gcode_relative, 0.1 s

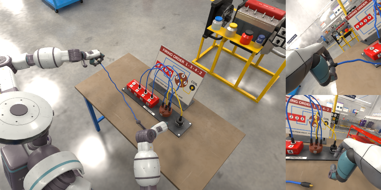R 699 -206 131, 26 29 -92, 93 -32 16, 15, tips 24 33 133, 26 83 136, 9 54 93. L 711 493 253, 30 11 -95, -95 -4 -30, 1, tips 24 -42 133, 27 -71 135, 9 -56 78. Base. Camera 173 -640 1369, 41 46 -79, 75 -66 0

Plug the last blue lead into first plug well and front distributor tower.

T1 G91 G1 X0.0 Y13.2 Z-9.8 A-2.9 B1.3 C2.4 S15.3
T2 G91 G1 X-1.0 Y13.7 Z-20.0 A-0.1 B0.5 C0.0 S0.0
